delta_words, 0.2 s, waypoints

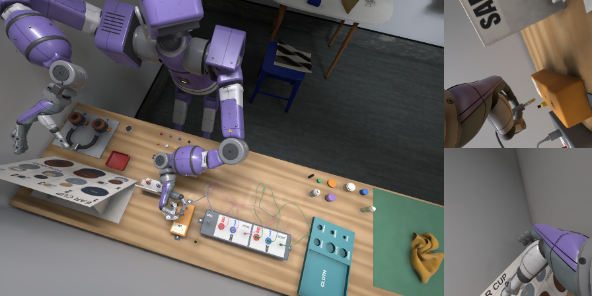R -489 574 228, 7 63 -78, -98 -12 -18, 96, tips 15 -12 123, 21 106 124, 4 106 125, -13 107 122. L -113 847 65, 75 19 -63, 64 2 77, 2, tips 19 -34 106, 19 -57 108, 6 -45 63, -10 -43 55. Base. Camera 961, 4 92 38, 100 -5 0

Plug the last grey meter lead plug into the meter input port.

R right 0 L up 2 tipaway 0 close 2t501491496i502511493m500500500r500500500
